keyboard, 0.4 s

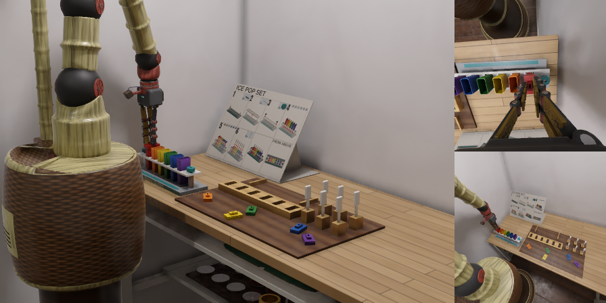R -262 638 2384, 1 100 0, -59 1 81, 14. Base. Camera 767, 0 28 96, 100 0 0

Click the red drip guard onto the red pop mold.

> z14
